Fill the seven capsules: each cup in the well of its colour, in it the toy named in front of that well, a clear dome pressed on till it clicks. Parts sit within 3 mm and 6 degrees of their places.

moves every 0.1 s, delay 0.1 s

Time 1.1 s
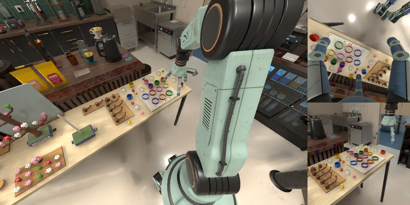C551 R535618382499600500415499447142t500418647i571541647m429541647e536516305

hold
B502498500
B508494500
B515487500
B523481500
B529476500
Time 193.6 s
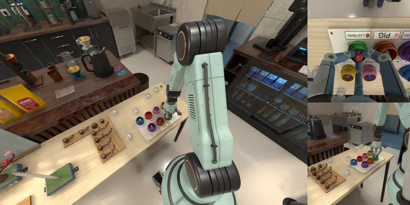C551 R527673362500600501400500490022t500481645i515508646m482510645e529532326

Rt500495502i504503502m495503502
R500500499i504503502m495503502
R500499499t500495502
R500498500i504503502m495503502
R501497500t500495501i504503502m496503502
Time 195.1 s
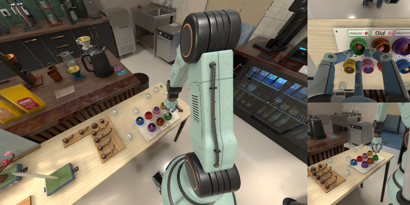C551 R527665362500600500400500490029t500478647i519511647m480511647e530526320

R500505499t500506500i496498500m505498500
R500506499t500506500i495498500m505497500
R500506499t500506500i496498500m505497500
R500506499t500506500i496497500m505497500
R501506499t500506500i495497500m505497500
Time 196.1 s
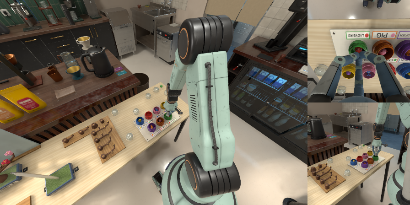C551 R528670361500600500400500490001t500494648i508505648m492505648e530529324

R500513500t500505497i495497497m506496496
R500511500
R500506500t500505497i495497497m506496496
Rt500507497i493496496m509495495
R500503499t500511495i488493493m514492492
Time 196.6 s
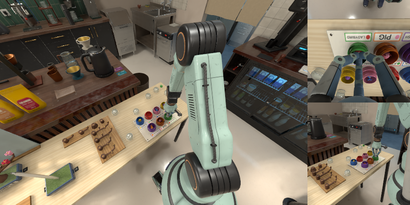C551 R528675362500600501400500490000t500494647i506504647m493504648e529532327

R499503500t500513493i486492491m516490490
R498503502
R498503503
R498503503t500509496i492495495m510493494
Rt500507497i493495496m509494495
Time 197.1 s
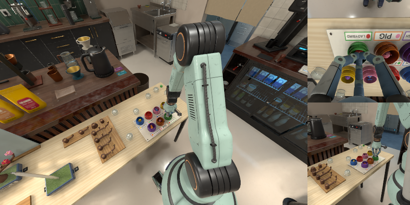C551 R527675362500600500400500490000t500495647i506504646m494504647e529533328

R499502500t500507496m509494494
R500499500t500508495i491494494m511493493
R500494500t500509495i490493494
R500486500t500511495i488493493m513492492
R500480500t500511494i487492492m514491491
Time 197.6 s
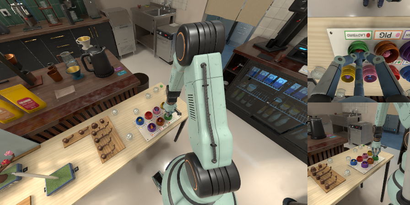C551 R527674362500600500400500490000t500494647i506504647m494504647e529532327

R500482500t500512493i486492491m515491490
R500486499t500513493i486491491m515490490
R501490499
R501493500t500512493
R500497500t500506497i493495496m508494495
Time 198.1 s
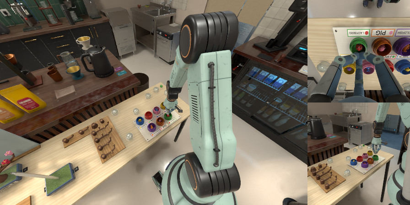C551 R527666362500600501400500490000t500495647i506504647m494504647e530527321

Rt500504498i496497498m505496497
hold
Rt500504497i496498497
R500499501i496498497m505497496
R501495503t500494499i504502499m497502499
R503491508t500477501i518511501m481511501
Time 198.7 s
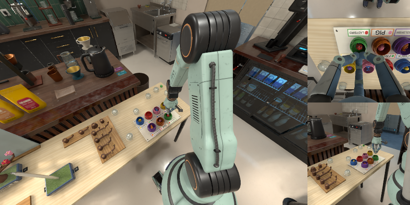C551 R527664363500600500400500490000t500494647i507505647m494505647e530526320

R507492517t500468500i527516500m472516500
R510496527t500471500i525514501m474515500
R513499536t500484499i516509500m484509499
R515499542
R516499544i502501499
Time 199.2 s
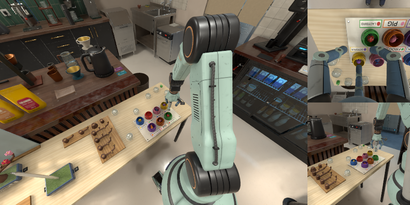C551 R532662376500600500400500490065t500459647i535520647m466521647e533528323

R516500545500500500500t500501500m500499500
R516502546t500501500
R516504545
R515506541
R513510536
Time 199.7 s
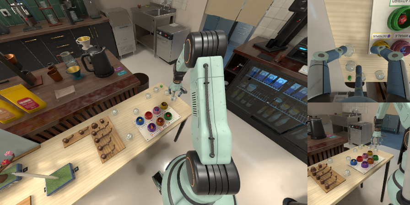C551 R541662400500600499401500490065t500459647i535521646m465520647e538540335

R509514526
R506515516
R503510507
hold
hold
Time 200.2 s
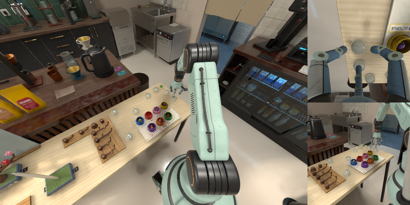C551 R545668410500600500401500490065t500459647i535521646m465520647e541551343

hold
R500507501t500505500i496497500m505497500
R500515501
R500520501t500505500m505497500
R500521501t500505500i496498500m505497500
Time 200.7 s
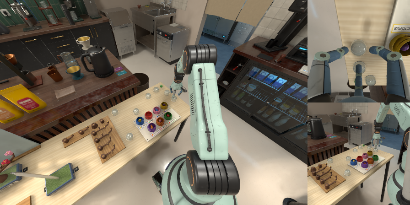C551 R545672411500600500401500490057t500463647i532519646m469518647e541553344

R500519500t500505500i496498500m505497500
R500513500t500505500i496498500m505497500
R500508500t500505500i496498500m505497500
R499505500t500505500i496498500m505497500
R499503500t500501500m501500500
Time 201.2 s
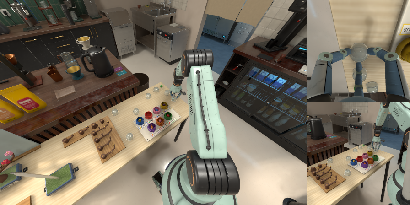C551 R545680411500600500401500490044t500470647i527516646m475514647e541558347

R500502500t500504499i496497499m505497498
Rt500510496i488493495m513493494
Rt500516494i482489492m519489491
Rt500516494i481489492m520489491
Rm519489491
R500500499
R500494499
R500485499
R498475496
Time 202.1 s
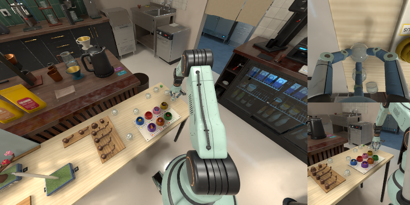C551 R545679411500600500401500490040t500473646i526515646m477513646e541558346

R495470491
R489469481
R484471471
R479478463
R476486458
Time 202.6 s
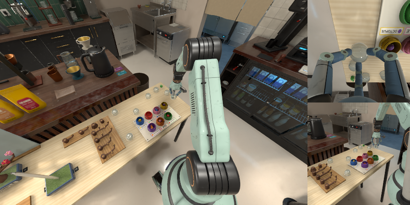C551 R540665403500600501401500490040t500473646i526515646m477513646e538544338

R476494457
R476498457
R475499455
R475499455
R475500455
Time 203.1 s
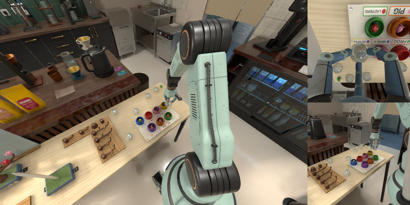C551 R527661379500600501400500490040t500473646i526515646m477513646e531530325

R476501456
R478502459
R480503464
R483505471
R488507478
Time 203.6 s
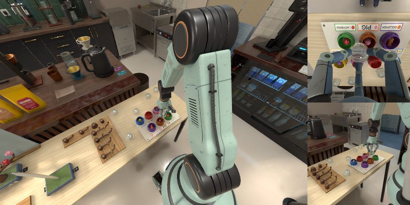C551 R515661357500600501400500490040t500473646i526515646m477513646e524523315

R494505488
R498502497
hold
hold
R500508501
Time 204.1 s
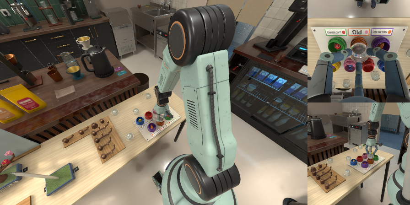C551 R511663351500600500400500490040t500473646i526515646m477513646e522523313

R500515501
R500515501
R500511501
R500509500i481490492m518490492
R500508500
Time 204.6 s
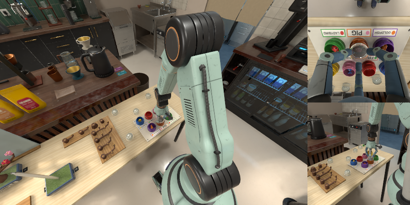C551 R511669351500600500400500490040t500473646i526515646m477513646e521527318

R500508500
R500511500
R500512500m519489491
R500514500
R500515500
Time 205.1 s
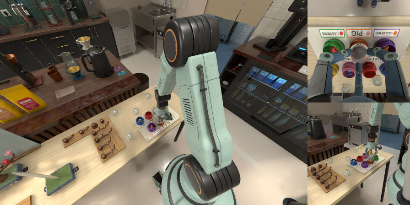C551 R511671352500600500400500490040t500473646i526515645m477513646e520528320

R500516500
R499517500
R499518500
hold
hold
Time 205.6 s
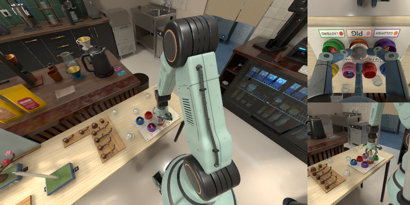C551 R511671352500600501400500490040t500472645i527515644m477514645e520528321

R500513500
R500509500
R499505499
R499502499
R500502499
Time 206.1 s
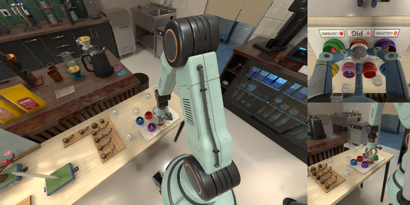C551 R511671352500600500400500490040t500472645i526515645m477514645e520528320

hold
hold
R500501500t500511496i486492495m515491494
R500500499t500509497i488493497m512493496
R500500499t500507498i490494498m510494497
Rt500506498i491495498m509495497
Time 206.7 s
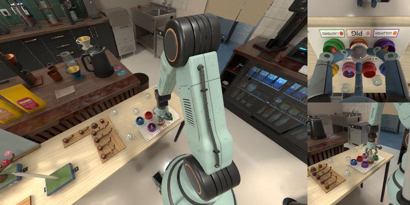C551 R511670351500600500400500490040t500472646i527515646m477513646e520528319

Ri492495497m508496497
Rt500505499i493496498
Ri494496498m507496498
Rm507497498
R500500500t500504499i496497499m505498499
Rt500501500i498499500m502499500
R500500500t500499500i501501500m499500500
R500499500t500497500i502502500m497501500
R500497500t500495500i504502500m496502500
R500491500t500489500i510506500m489507500
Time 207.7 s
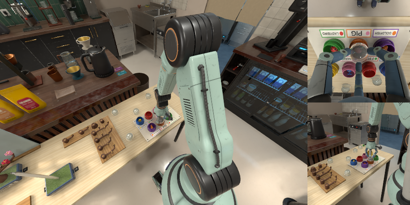C551 R511670351500600500400500490045t500470647i528516647m475514647e520527319

R500485501i506504500m491506500
R497484508
R493487518
R488493531
R485498541
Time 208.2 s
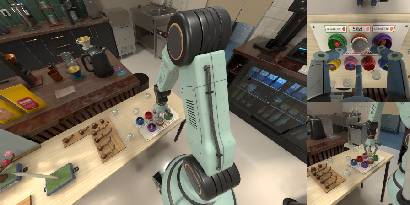C551 R510663355500600500400500490065t500459647i535521647m465520647e521524315

R483500546
R482501547
R482501548
R482500548
R483500547
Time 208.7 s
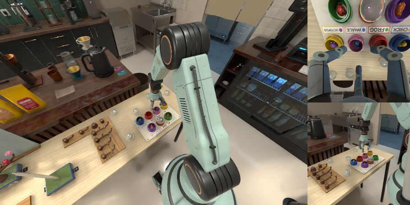C551 R501663379500600499400500490066t500459647i535521647m465521647e518534326

R483501547
R482502547
R482503546
R484505543
R486507538
